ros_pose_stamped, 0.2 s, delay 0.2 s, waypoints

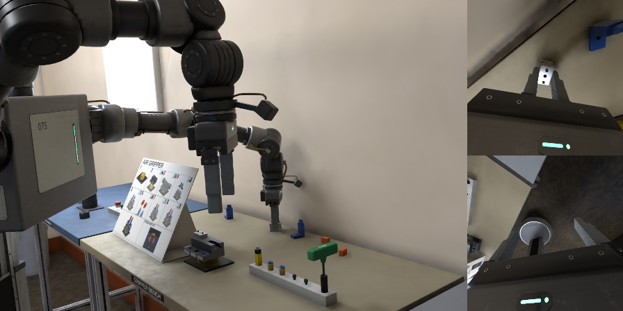R 561 -293 332, 0 0 -100, 0 -100 0, 110. L 572 591 32, 0 0 -100, -5 -100 1, 24. Base. Camera 704 -1038 500, -16 98 -14, 99 15 -7
right_pose: {position: {x: 0.5615, y: -0.2930, z: 0.3316}, orientation: {x: 1.000, y: 0.000, z: 0.000, w: 0.000}}
right_gripper: {position: 0.1100}
left_pose: {position: {x: 0.5724, y: 0.5907, z: 0.0317}, orientation: {x: 1.000, y: -0.024, z: 0.000, w: 0.002}}
left_gripper: {position: 0.0239}
base: {forward: 0.0000, left: 0.0000, turn_left: 0.000}

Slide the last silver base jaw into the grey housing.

right_pose: {position: {x: 0.5612, y: -0.2933, z: 0.3318}, orientation: {x: 1.000, y: 0.000, z: 0.000, w: 0.000}}
left_pose: {position: {x: 0.5575, y: 0.5286, z: 0.0716}, orientation: {x: 0.996, y: -0.085, z: 0.000, w: 0.002}}
left_gripper: {position: 0.0002}
base: {forward: 0.0001, left: 0.0000, turn_left: 0.000}
